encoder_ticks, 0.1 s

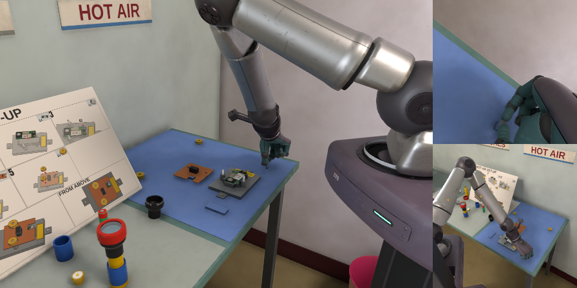R joints 34 66 -44 115 67 3 16, 100 -429 797, 0 0 -100, -72 -70 0, 0, tips 17 35 107, 19 54 108, 6 43 71, -10 40 63, -21 39 57. Torso joints 716. Base. Camera 489 396 1273, -23 -88 -42, -97 25 2
2430,2801,1546,3353,2807,2085,2235,0,17,35,107,19,54,108,6,43,71,-10,40,63,-21,39,57,716,0,0,2048

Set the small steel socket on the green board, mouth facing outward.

2320,2836,1453,3363,2822,2182,2283,0,17,37,105,19,53,107,6,43,71,-10,40,63,-21,39,57,716,0,0,2048
